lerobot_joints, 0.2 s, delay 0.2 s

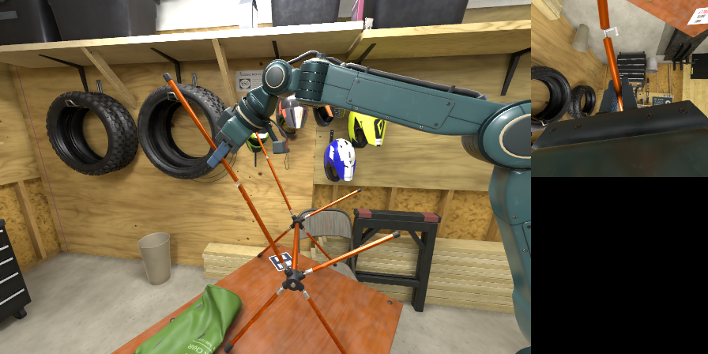R joints -26 17 63 -2 55 -20, 529 265 564, 63 33 -70, -65 71 -25, 10. Camera 95 444 643, 78 -58 -25, -59 -80 0
{"j1.pos": -25.9, "j2.pos": 16.6, "j3.pos": 62.6, "j4.pos": -2.3, "j5.pos": 55.0, "j6.pos": -20.1, "grip.pos": 9}

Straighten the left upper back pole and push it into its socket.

{"j1.pos": -21.6, "j2.pos": 17.7, "j3.pos": 61.6, "j4.pos": -12.8, "j5.pos": 55.7, "j6.pos": -7.0, "grip.pos": 0}
